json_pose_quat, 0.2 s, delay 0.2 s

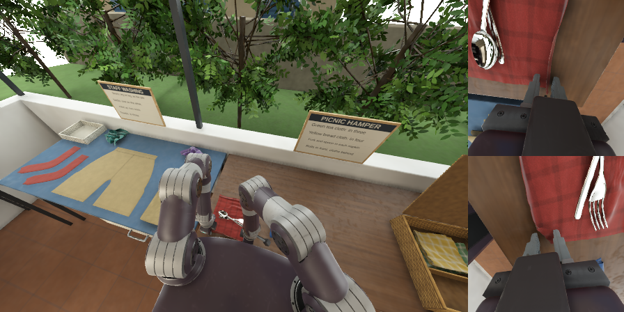R 256 6 20, 0 0 -100, 100 -3 0, 30. L 255 224 19, 0 -1 -100, -100 3 0, 26. Base. Head 15 48. Camera 19 22 957, 64 17 -75, 26 -97 0
{"right": {"position": [0.256, 0.006, 0.020], "rotation": [0.001, 0.718, 0.696, 0.003], "gripper": 0.030}, "left": {"position": [0.255, 0.224, 0.019], "rotation": [0.002, 0.696, -0.718, 0.006], "gripper": 0.026}, "base": [0.000, 0.000, 0.000], "head": [0.262, 0.839]}

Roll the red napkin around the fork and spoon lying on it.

{"right": {"position": [0.255, 0.005, 0.012]}, "left": {"position": [0.255, 0.224, 0.012], "rotation": [0.002, 0.696, -0.718, 0.005]}}
